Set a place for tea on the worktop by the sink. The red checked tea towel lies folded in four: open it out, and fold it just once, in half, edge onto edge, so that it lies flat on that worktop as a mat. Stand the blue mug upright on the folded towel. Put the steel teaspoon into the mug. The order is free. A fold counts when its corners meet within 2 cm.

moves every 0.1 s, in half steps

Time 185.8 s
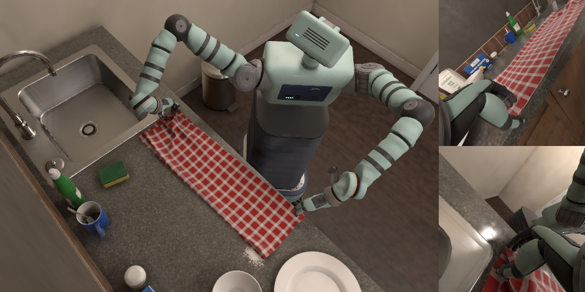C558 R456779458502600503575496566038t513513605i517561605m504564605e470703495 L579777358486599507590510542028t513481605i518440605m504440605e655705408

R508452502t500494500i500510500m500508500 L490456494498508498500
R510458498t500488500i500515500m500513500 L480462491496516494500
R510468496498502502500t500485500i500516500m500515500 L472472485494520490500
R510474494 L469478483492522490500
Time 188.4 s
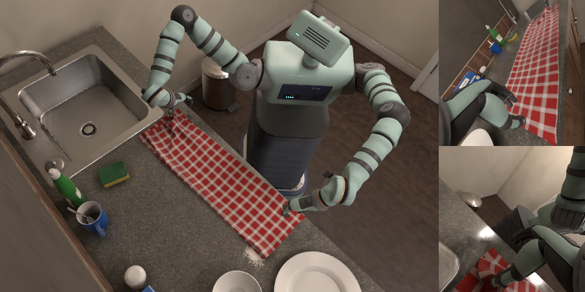C558 R468776460501600501576498565071t513497604i517581605m504581605e475700502 L568766351499600500599501513028t513481605i518440605m504440605e638708406

R498516496498500502500
R498516496
R502514500e488514494
R504512504
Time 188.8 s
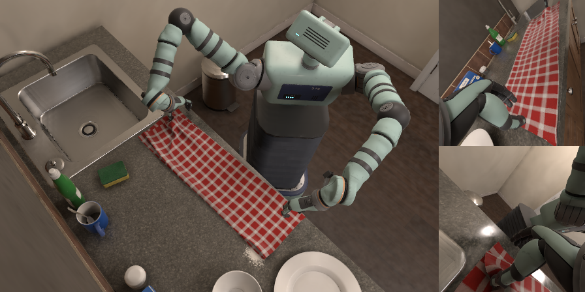C558 R467780459500600501576499565071t513497604i517581605m504581605e473702501 L568766351499600500599501513028t513481605i518440605m504440605e638708406

R508506510
R514498514
R516496514
R516498514
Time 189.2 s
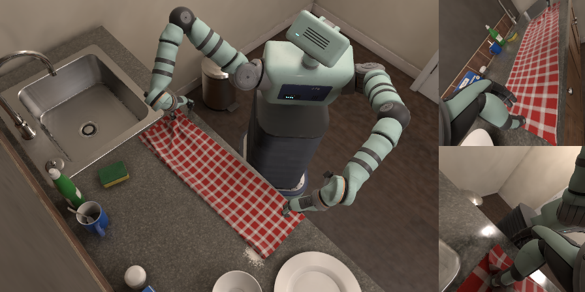C558 R469781461500600500576499565071t513497604i517581605m504581605e474701503 L568766351499600500599501513028t513481605i518440605m504440605e638708406

R516496514
R516496514
R516498514
R516498514
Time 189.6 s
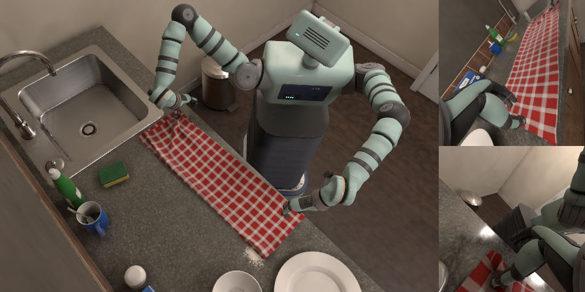C558 R472781464500600500576500565071t513497604i517581605m504581605e476700505 L568766351499600500599501513028t513481605i518440605m504440605e638708406

hold
R504496504
hold
hold
R494486496t500506500i500495500m500494500
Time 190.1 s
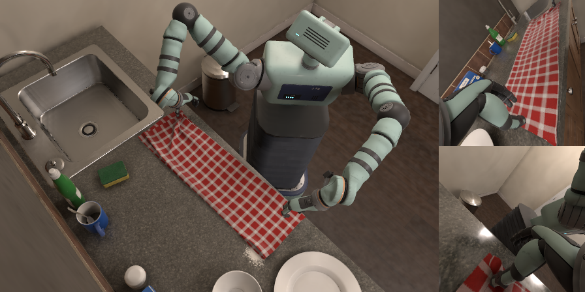C558 R473781464500600500576499565071t513497604i517581605m504581605e476700506 L568766351499600500599501513028t513481605i518440605m504440605e638708406

R486474492t500512500i500490500m500489500
R476466489t500512500i500489500m500488500
R466462485t500512500i500489500m500488500
R461462483t500511500i500489500m500488500
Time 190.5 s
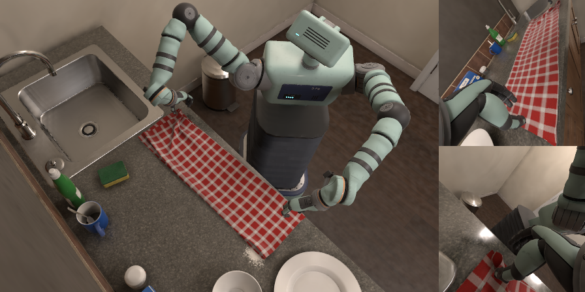C558 R469776462501600500576499565051t513508605i517571606m504571605e476699504 L568766351499600500599501513028t513481605i518440605m504440605e638708406

R463466483t500501500i500498500m500499500
R470470487t500511499i500493499m500497499
R478476491t499500500i500497500m500498500e490506488
R490486496t500504500i500495500m500495500
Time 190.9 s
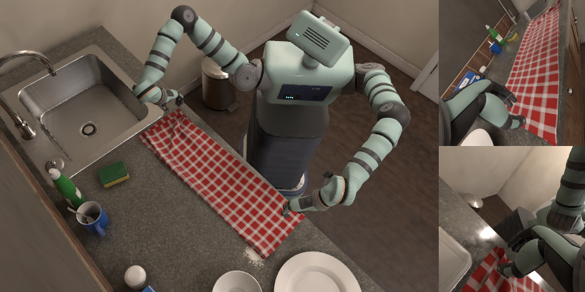C558 R460769458501600501576499565033t513518604i517562605m504564605e475699501 L568766351499600500599501513028t513481605i518440605m504440605e638708406

R498494500t500506499i500495499m500498500
R502496502t502524493i500485496m500493498
Rt500504500i500497500m500498500
R504498504t500495501i500503501m500500501
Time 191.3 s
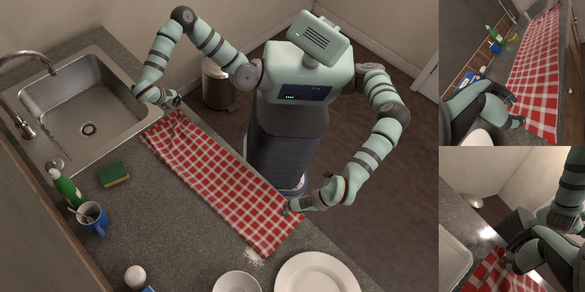C558 R460768458500600500576499565012t513531601i517552603m504558604e475699500 L568766351499600500599501513028t513481605i518440605m504440605e638708406

R512504512502498498500m500502501
R523512519504496494500
R529518523506494492500
R531520523508494492500
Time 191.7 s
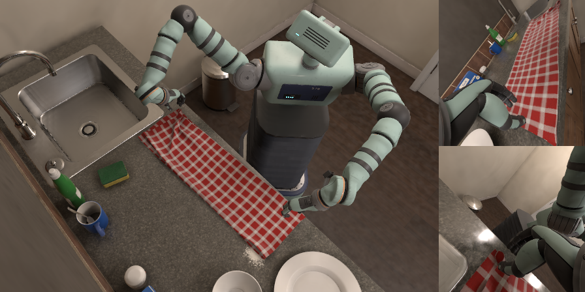C558 R464771461504600503574495567028t513519604i517559605m504560605e475699501 L568766351499600500599501513028t513481605i518440605m504440605e638708406

R531520525508494494500
R529522523506494494500
R520526515504496496500
R512528510502498498500
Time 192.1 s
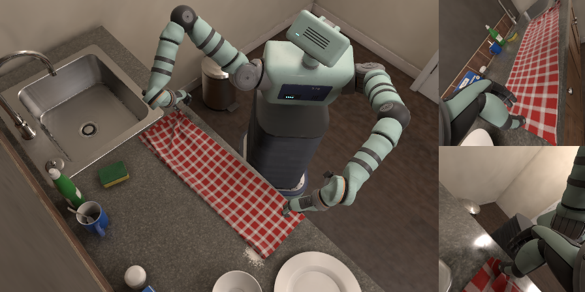C558 R470777465508599508571488570029t513519604i517559605m504560605e475699501 L568766351499600500599501513028t513481605i518440605m504440605e638708406

R506522506
R502514502
hold
R502500502
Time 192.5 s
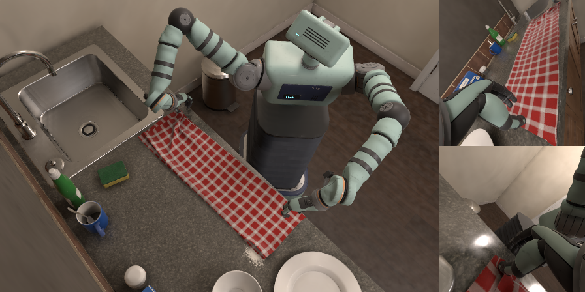C558 R470781466509599509571488570028t513519604i517559605m504560605e473700500 L568766351499600500599501513028t513481605i518440605m504440605e638708406

hold
hold
hold
R500480500
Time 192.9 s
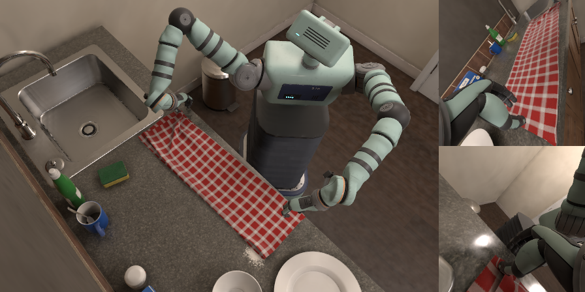C558 R470781466509599508571488570028t513519604i517559605m504560605e473700500 L568766351499600500599501513028t513481605i518440605m504440605e638708406

R496466494
R489466478498500502500
R481474461494500504500
R474486449494500506500e475524475
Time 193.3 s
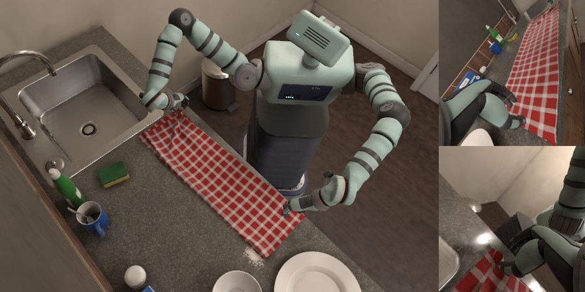C558 R466775459506600506571491570028t513519604i517559605m504560605e473700499 L568766351499600500599501513028t513481605i518440605m504440605e638708406

R472494445494500506500e469530469
R472500445492500506500
R476504451492500508500 L502496504
R485516466
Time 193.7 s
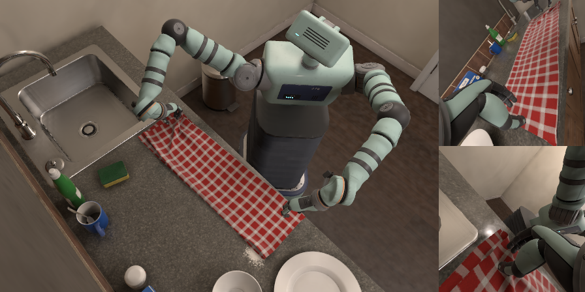C558 R461776448502600502571497570029t513519604i517559605m504560605e467706492 L568766351499600500599501513028t513481605i518440605m504440605e638708407

R489528480
R494528490
R498518498
R496508506
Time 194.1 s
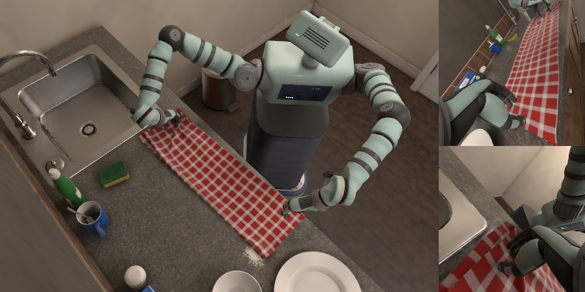C558 R458782445502600502571498570028t513519604i517559605m504560605e465709489 L568766351499600500599501513028t513481605i518440605m504440605e638708407

R492500514
R489498518
R488498516
R488498516
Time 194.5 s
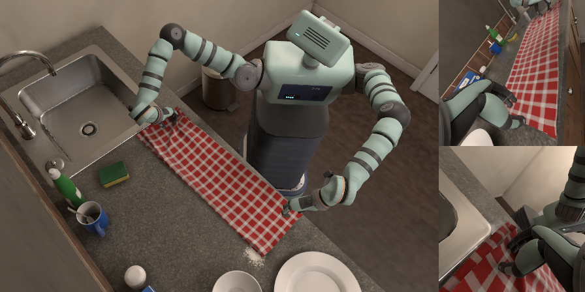C558 R456782448502600501571498570028t512519604i517559605m504560605e465708489 L568766351499600500599501513028t513481605i518440605m504440605e638708407

R490498516
R494498510
hold
hold
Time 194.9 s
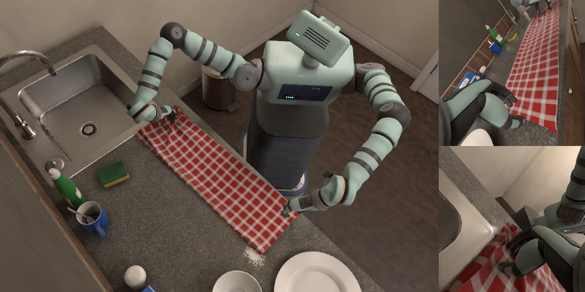C558 R455782449501600501571498570028t512519604i517559605m504560605e466707490 L568766351499600500599501513028t513481605i518440605m504440605e638708407

R502494502t502500501i501501500 L488506500500492500500
R502490502 L474516501500484500500
R502488502t501500500 L462522499500478500500
R502484502 L456526499500474500500
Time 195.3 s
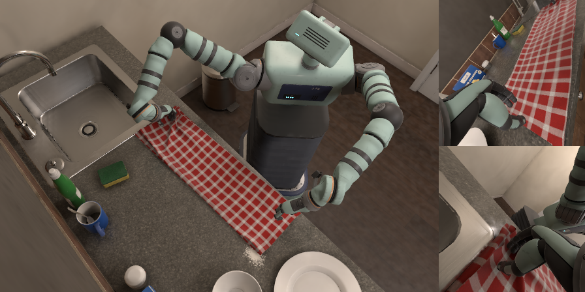C558 R455780449501600501571498570029t514519605i518560605m504560605e466707490 L561770350499600500597500526028t513481605i518440605m504440605e633709407

R504482502t499500499i499500500 L458530499498474500500
R504480500t499500500 L464534499498478500500
R504476500 L480534501500486502500
R506474500 L494532502
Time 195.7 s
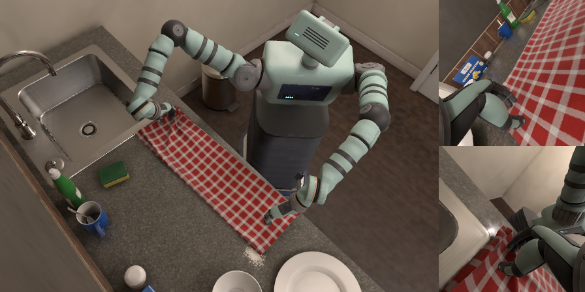C558 R455777449501600501571498570029t513519605i517560605m504560605e467706491 L554777350499600500592501539028t513481605i518440605m504440605e625712408

R506476500 L500526504
R506482500 L504518502
R510486500 L508506496
R516488498 L512500490
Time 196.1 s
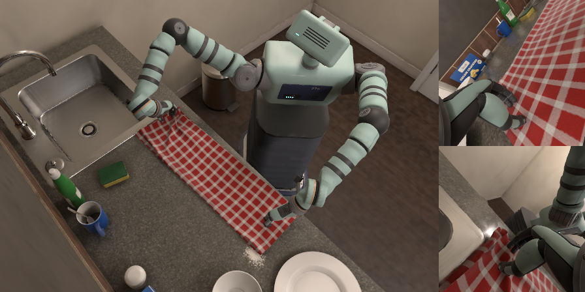C558 R456773448501600501571498570029t513519605i517560605m504560605e468704491 L555782349499600500592501539028t514481605i518440605m504440605e625715407

R522488495 L516500486
R524486495 L518500483
R524484495 L518500483t498501499
R522486495e496506504 L516500484
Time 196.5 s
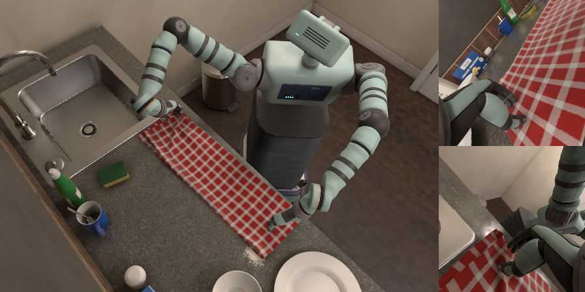C558 R461770447501600501571498570029t513519605i517560605m504560605e469704492 L558782345499600500592501539027t514480604i518440605m504440605e626717405

R522488497 L516500486
R520488497 L514498488t497502500
L510498494
hold
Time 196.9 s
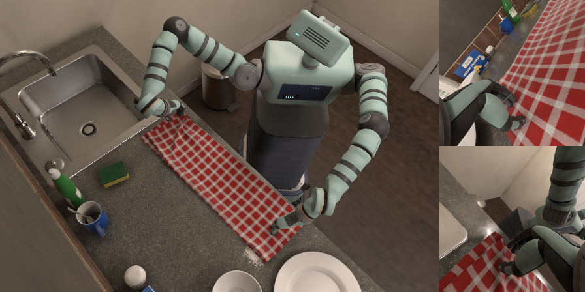C558 R464769446501600501571498570029t513519605i517560605m504560605e468704493 L559782342499600500592501539028t512481604i518440605m504440605e627719404

Lm500499500
Lt499502501
R504498502
R502510496
R500522492 L504500502
